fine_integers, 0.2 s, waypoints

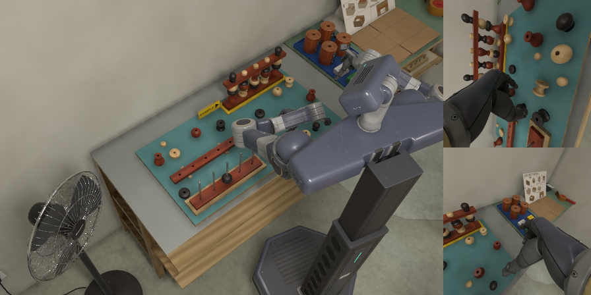R 500 -284 328, 28 29 -92, 71 -71 0, 72, tips 15 -12 123, 15 106 124, 6 43 74, -10 40 66, -22 39 60. L 433 -6 131, 0 50 -86, -93 32 18, 35, tips 15 -12 125, 15 -81 126, 6 -44 74, -10 -41 66, -21 -39 59. Base. Camera -514 718 1650, 52 -24 -82, -40 -92 1
50021,-28392,32801,-27024,-11203,-5671,7179,1511,-1229,12299,1540,10553,12377,596,4347,7431,-977,4015,6635,-2150,3854,5991,43276,-639,13149,-15614,22930,6173,3536,1508,-1200,12453,1525,-8109,12561,639,-4362,7449,-1019,-4052,6619,-2124,-3913,5935,0,0,0

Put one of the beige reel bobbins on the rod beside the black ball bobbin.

50018,-28365,32803,-27013,-11203,-5675,7163,1492,-1200,12307,1548,10563,12408,590,4325,7494,-978,4022,6617,-2133,3854,5985,43356,-1610,11708,-16514,21037,6660,3524,1515,-1209,12455,1529,-8118,12559,638,-4358,7454,-1026,-4053,6634,-2060,-3919,5922,-2,3,2
